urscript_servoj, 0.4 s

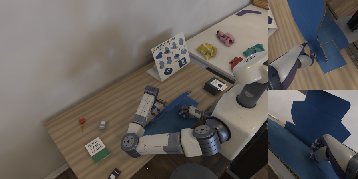R joints -33 24 -19 112 4 15 5, 372 -112 22, 69 36 -63, 56 29 78, 7, tips 15 37 124, 21 58 125, 4 58 125, -12 59 122, -28 61 109. L joints 56 36 -63 110 68 -98 -18, 445 148 141, -7 52 -85, -11 84 53, 0, tips 32 -78 95, 26 -145 95, 5 -40 64, -10 -38 59, -22 -37 54. Torso joints 730. Base. Camera -38 720 1169, 52 -47 -72, -66 -75 1
servoj([-0.5695, 0.4143, -0.3291, 1.9490, 0.0636, 0.2595, 0.0893]) # right
rq_move(237) # right
set_thumb([0.015, 0.037, 0.124]) # right
set_index([0.021, 0.058, 0.125]) # right
set_middle([0.004, 0.058, 0.125]) # right
set_ring([-0.012, 0.059, 0.122]) # right
set_little([-0.028, 0.061, 0.109]) # right
servoj([0.9741, 0.6310, -1.1054, 1.9161, 1.1783, -1.7104, -0.3148]) # left
rq_move(255) # left
set_thumb([0.032, -0.078, 0.095]) # left
set_index([0.026, -0.145, 0.095]) # left
set_middle([0.005, -0.040, 0.064]) # left
set_ring([-0.010, -0.038, 0.059]) # left
set_little([-0.022, -0.037, 0.054]) # left
set_torso([0.730])
set_base([0.000, 0.000, 0.0000])

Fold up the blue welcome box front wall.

servoj([-0.5633, 0.4115, -0.3352, 1.9223, 0.0618, 0.2612, 0.0884]) # right
rq_move(152) # right
set_thumb([0.016, 0.005, 0.126]) # right
set_index([0.021, 0.059, 0.125]) # right
set_little([-0.027, 0.062, 0.109]) # right
servoj([0.9513, 0.5323, -1.1902, 1.9463, 1.0890, -1.7841, -0.1246]) # left
set_index([0.032, -0.148, 0.090]) # left
set_base([0.000, 0.000, -0.0002])
